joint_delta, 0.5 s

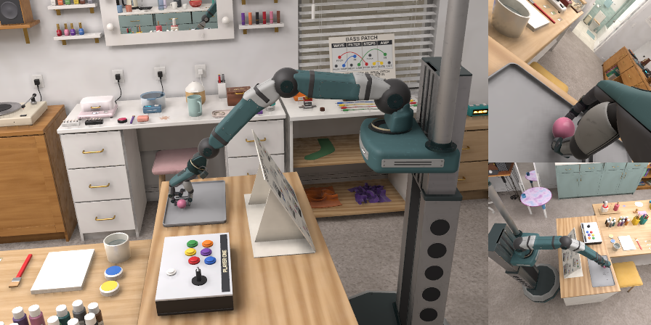R joints 0 75 61 7 0, 785 20 26, 0 0 -100, 100 1 0, 18, tips 15 24 125, 15 70 126, 7 43 74. Torso joints 726. Base. Camera 365 1611 899, 11 -91 -41, -99 -9 -5

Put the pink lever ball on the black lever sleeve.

R500495504501500484t500508498i501493498m500500495
